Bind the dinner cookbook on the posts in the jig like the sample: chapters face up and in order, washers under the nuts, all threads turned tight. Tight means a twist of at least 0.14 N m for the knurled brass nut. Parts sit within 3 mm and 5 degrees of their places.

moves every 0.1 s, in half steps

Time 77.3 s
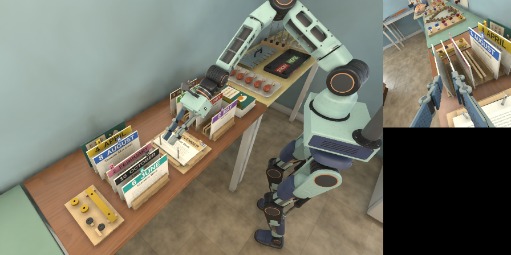C545 R486642387441554441434509575024e586555473

R473498504517486502500
R475498505515488501500
R479502498513488500500
R484504492511492501500
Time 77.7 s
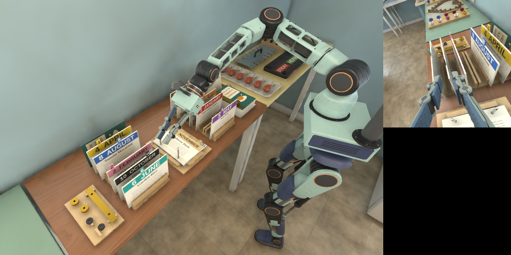C545 R481642388446561442428501569024e584576483

R491504495506496501500
hold
hold
hold
R494510495
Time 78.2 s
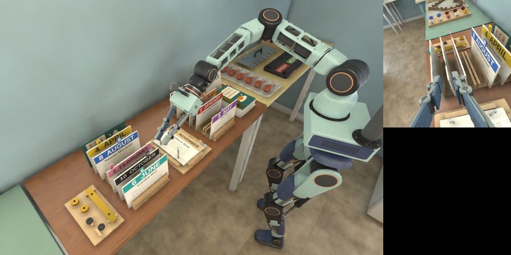C545 R480642387446562443427499568024e583576482

R489522487
R484534483
R481538479
R482532482
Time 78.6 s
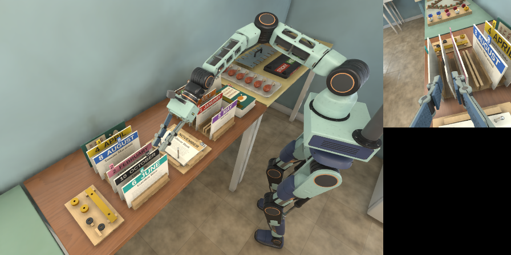C545 R477648384446562443427499568024e578579479

R487524486
R492514494
hold
hold
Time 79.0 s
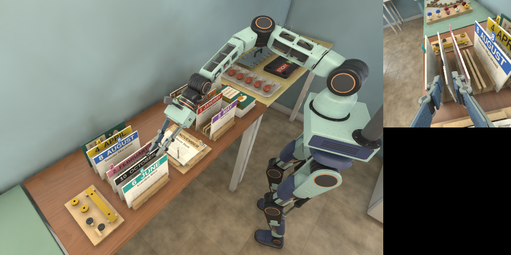C545 R475652382446562443427499568024e576581477

R502498501500500500476
hold
hold
hold
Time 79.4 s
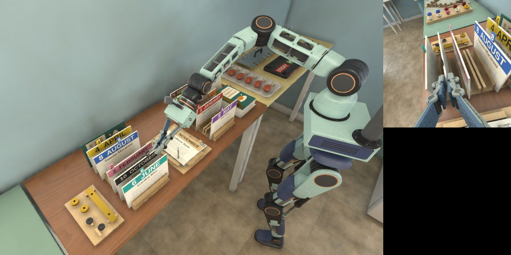C545 R475652382446562443427499568003e576581477

hold
hold
hold
hold
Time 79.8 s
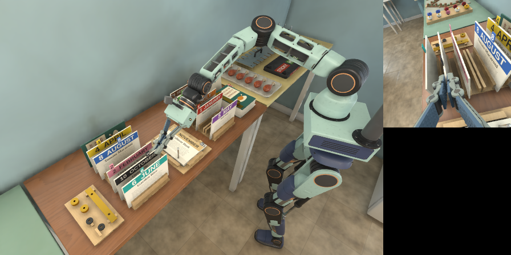C545 R475652382446562443427499568003e576581477

R500476500
R500450500
R502424501
R501416503497502501500
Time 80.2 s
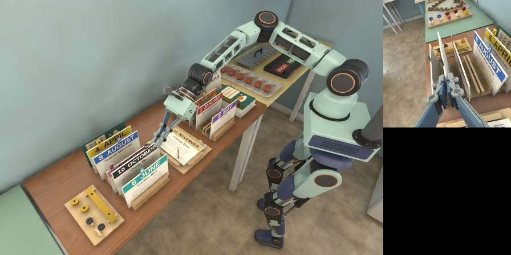C545 R475640382446562443427499569003e578577477

R507418508490506502500
R514428516481512502500
R519440524473518500500
R524450528469520500500
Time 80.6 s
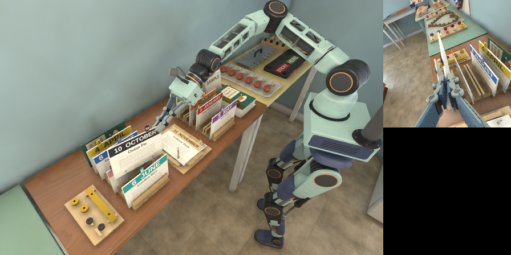C545 R479625386440553441435510575003e585569482

R525460531469520500500
R523468534469520500500
R521480533470520498500
R520486535470522498500
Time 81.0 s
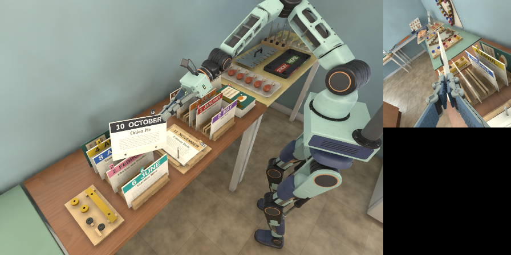C545 R484620393431539439447529580003e595554481

R518490534470522498500
R520494531469522500500
R522500527469522500500
R525504522469522500500
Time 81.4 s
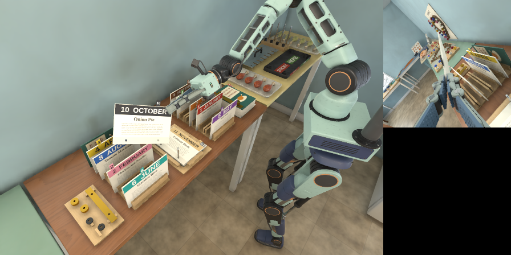C545 R489619400421526444461548578003e599544476

R529510517469522500500
R528514515469520500500
R528518510469520500500e490532524
R529520508471520499500e487538525
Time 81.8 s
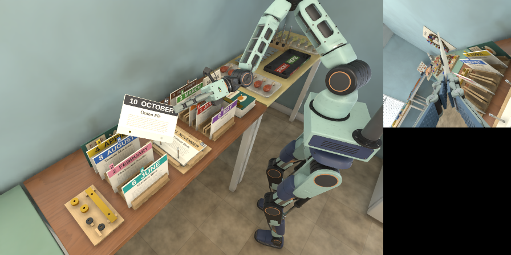C545 R495622403413514453473566570003e599548479

R533524506470522498500
R532526503469522500500
R530530502469520500500
R530532502469520500500
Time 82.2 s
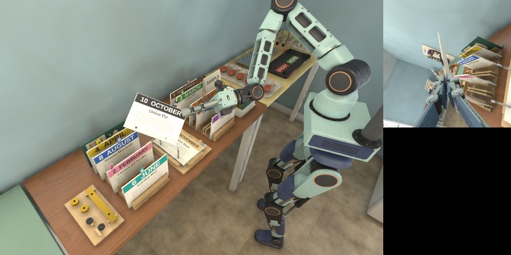C545 R502628404406506466484581557003e594559484

R533534501469520500500
R535536502470520501500
R535540507470522501500
R535544507469522500500
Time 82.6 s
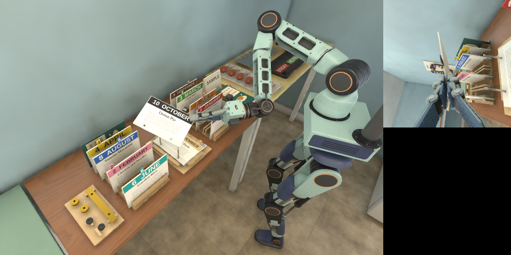C545 R510636405402500481493592539003e587579487

R537550508469520500500
R536558509469520500500
R533566510469522500500
R527570509471522499500e510638494
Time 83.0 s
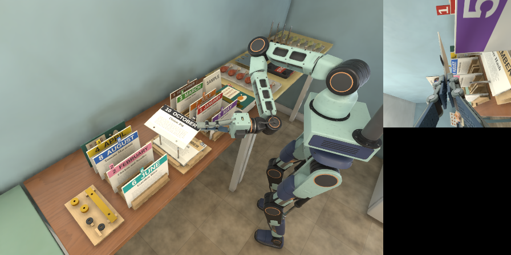C545 R517650407400498497498599517003e583605487

R521568507471520499500e528640494
R515556506473518500500e523610485
R508540502482510500500e514562487
R503524499493504501500
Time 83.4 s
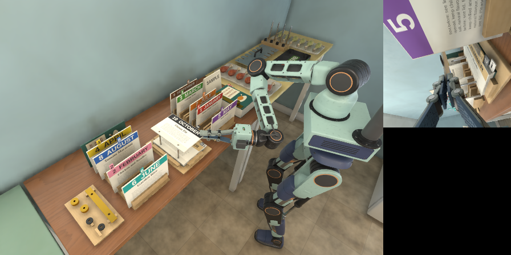C545 R520660408400499508499600501003e587629484

R500510500
R500504500
hold
R500500500500500500500
hold
